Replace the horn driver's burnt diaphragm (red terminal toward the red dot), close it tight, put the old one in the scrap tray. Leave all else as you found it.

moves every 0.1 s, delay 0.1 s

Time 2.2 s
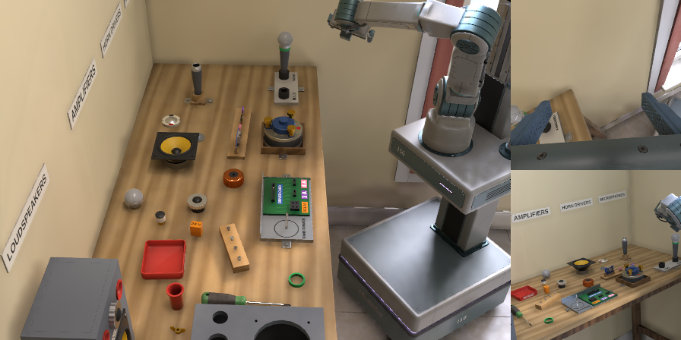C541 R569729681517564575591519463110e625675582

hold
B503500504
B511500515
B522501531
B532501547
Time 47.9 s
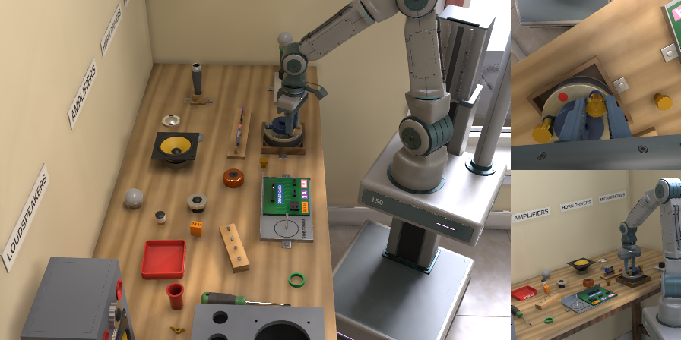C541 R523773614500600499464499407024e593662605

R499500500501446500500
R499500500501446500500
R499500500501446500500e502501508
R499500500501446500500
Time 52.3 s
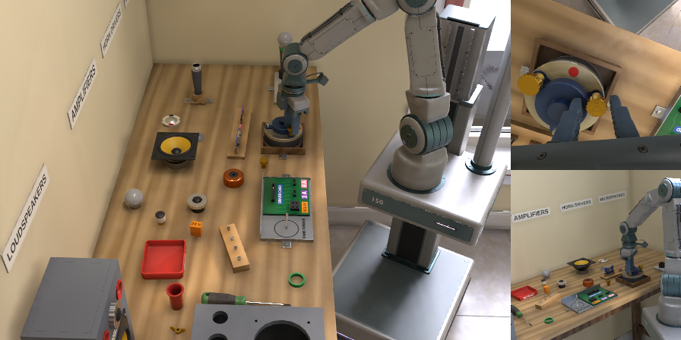C541 R522773614500600500530500405034e593663608

R500500500500554500500e500500496
R500500500500554500500
R500500500500554500500
R499500499500554501500
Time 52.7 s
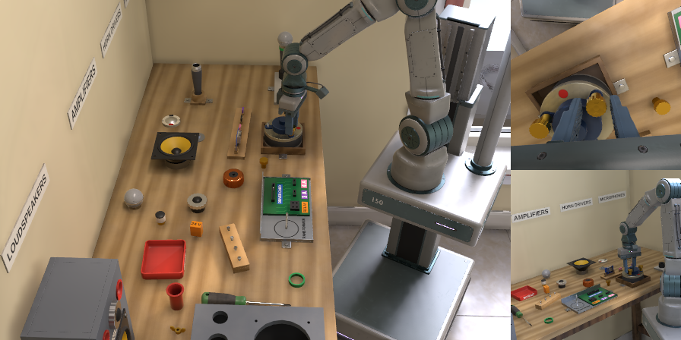C541 R523773615500600500454500411034e593663605

R500500500499554501500
R500500500499554500500
R500500500499554500500
R500500500500554500500e500499499
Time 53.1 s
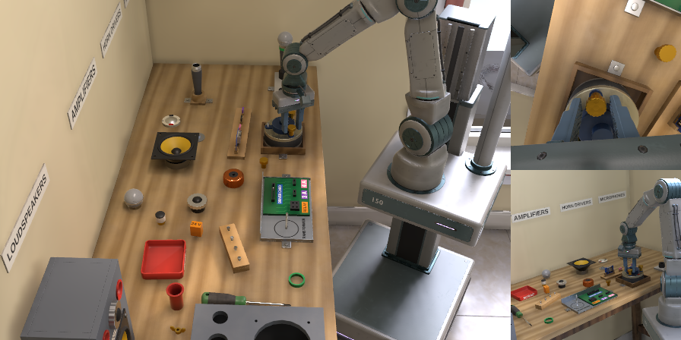C541 R522773614500600500405500470034e592662603

R500499500500554500500
R500500500500554500500
R500500500500554501500
R500500500500554501500
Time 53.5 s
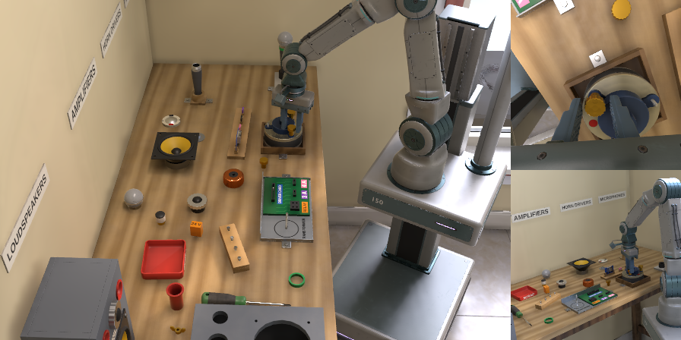C541 R522773614500600500411500547034e592662602

R500500500499554500500
R500500500499550500500
R500500500500544500500
R500500500500531500500
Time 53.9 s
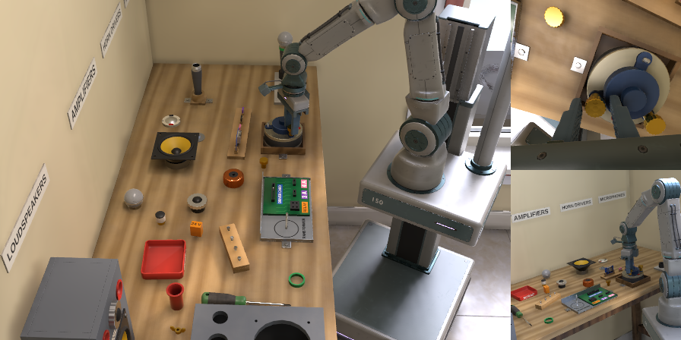C541 R522773614500600500469500595034e592662600

R500500500500515500500
hold
hold
hold
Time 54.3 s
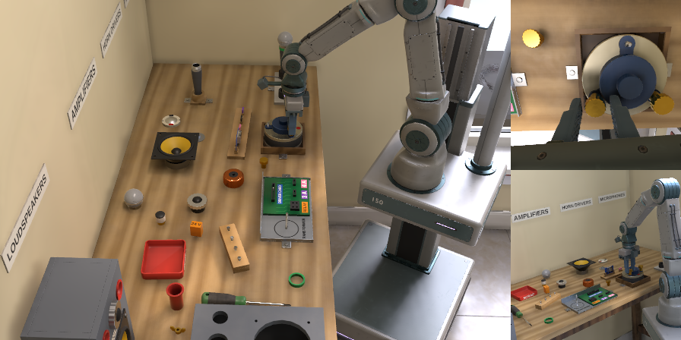C541 R522773614500600500497500600034e592662600

R500500500500500500466
hold
hold
hold
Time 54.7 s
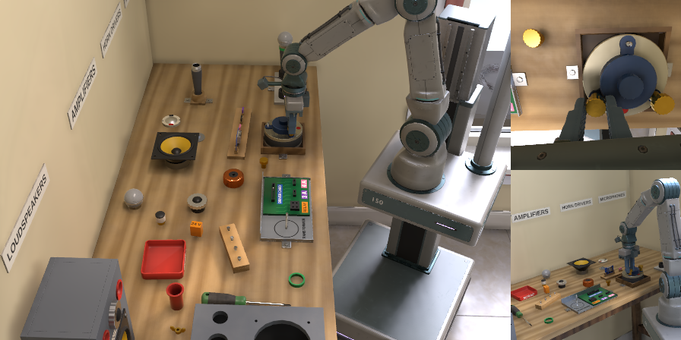C541 R522773614500600500497500600023e592662600

R500500500500491500500e501500504
R500500500500476500500
R500500500500461500500
R500500500501450500500
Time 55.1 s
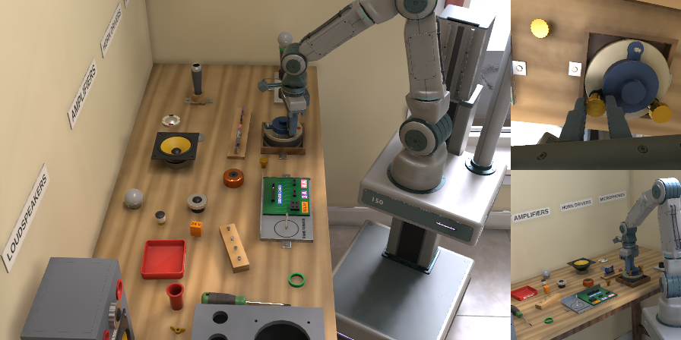C541 R522773614500600500474500597023e592662601

R500500500501445500500
R500500501501444500500
R500500501501443500500e502501505
R500500501501443500500
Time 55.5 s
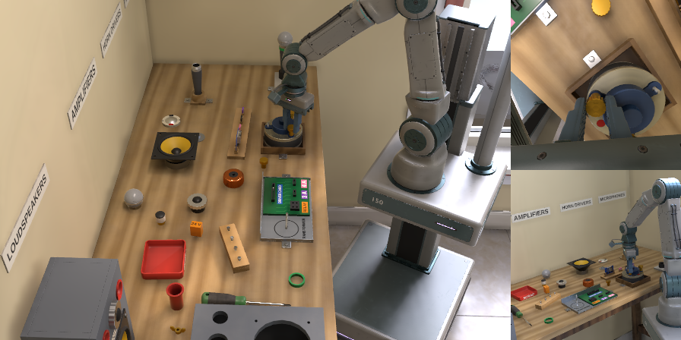C541 R522773614500600500413500550023e592662601

R500500501501443500500
R500500501501443500500
R500500501501443500500
R500500500501443500500e501500507
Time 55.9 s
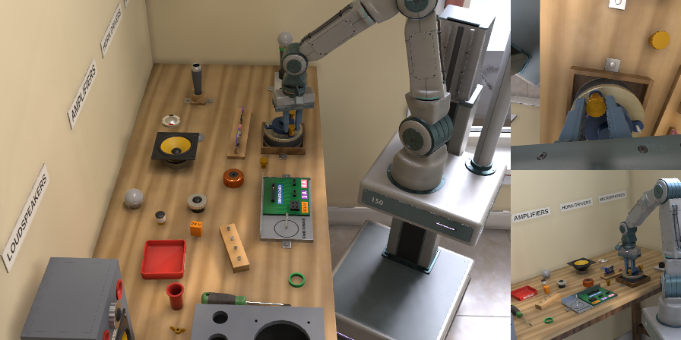C541 R522773614500600500405500470023e593662603

R499500500501444500500
R499500500500444499500
R499500501501443499500
R499500501501443500500
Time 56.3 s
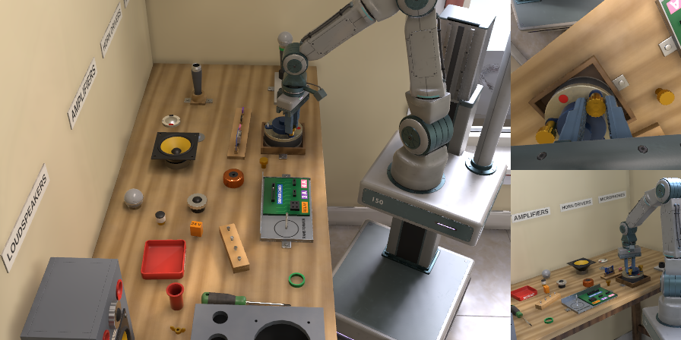C541 R522773614500600500457500410023e593662605

R499500501501443500500
R499500500501443500500e503502508
R499500500501444500500
R500500500501444500500
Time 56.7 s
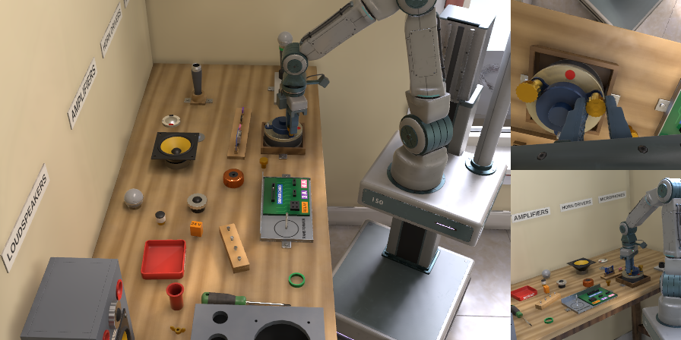C541 R522773614500600500538500407023e593663608

R500499500501443500500e503501509
R500499500500443500500
R500499500500443500500
R500499500500443500500e503503515
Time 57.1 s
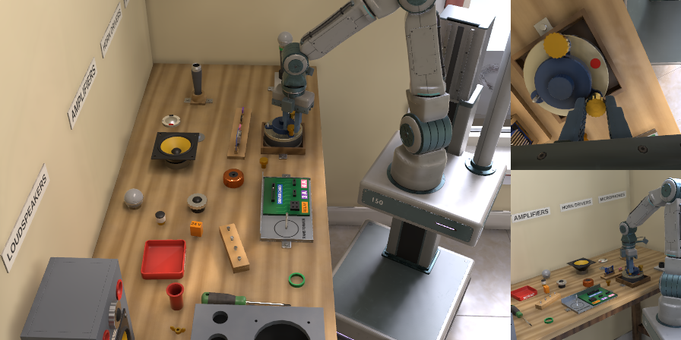C541 R522773614500600500594500465023e594664612

R500499500500444500500
R500499500500444500500e504506523
R500499500500443500500
R500499500500443500500
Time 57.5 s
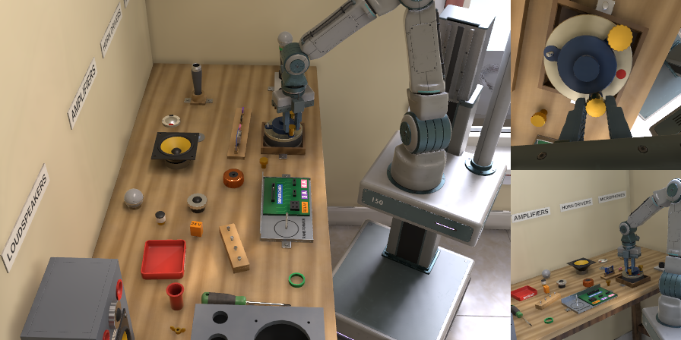C541 R522773614500600500589500545023e595665620

R500499500500444500500e504513534
R500498500500444500500
R500498500500447500500
R500498500500454500500
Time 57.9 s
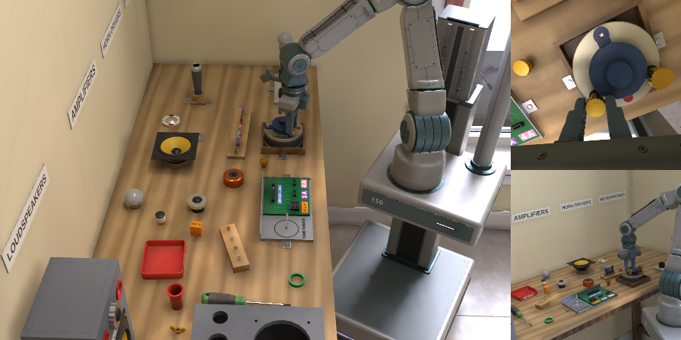C541 R522773614500600500528500596023e597671633

R500499499500467500500
R500500499500484500500
hold
hold
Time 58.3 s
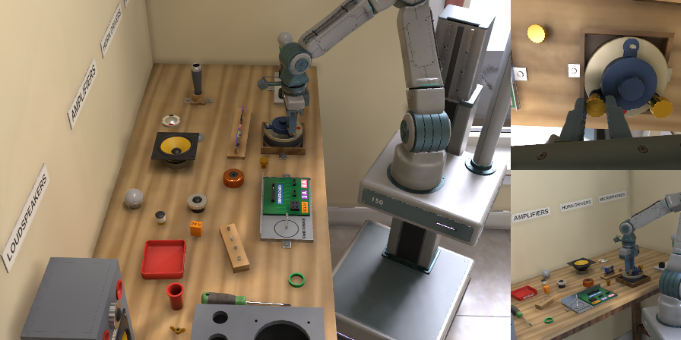C541 R522772614500600500489500599023e597676642

hold
R500495500e502502504
R501488499500503500500e505504506
R502481497500518500500e509496496
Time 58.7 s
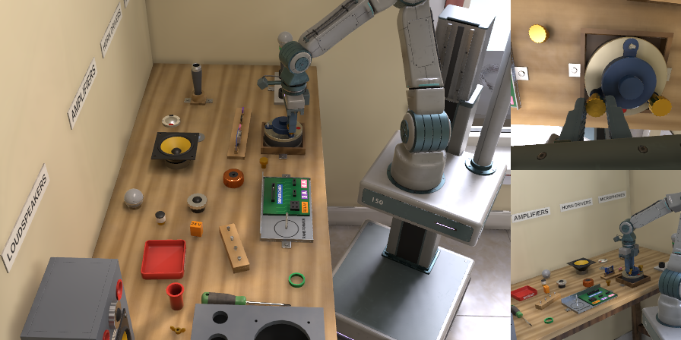C541 R522771614500600500490500599023e597676643

R504479492500535500500
R507485484500547500500
R509494478500551500500
R510500476499552500500
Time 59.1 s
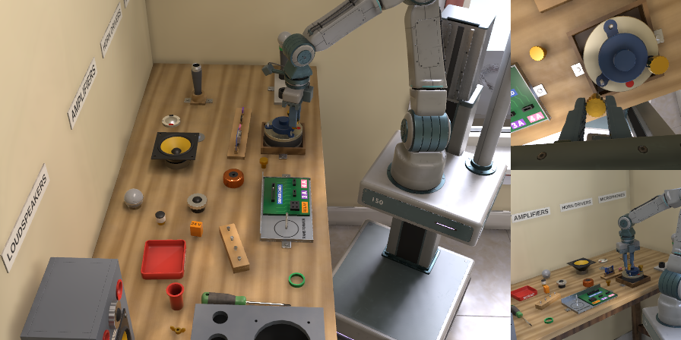C541 R525764610500600500541500591023e601671635

R510503477499553500500e505479443
R509507481500553500500e502483441
R507512483500553500500e498488444
R505516488499552500500e493494459
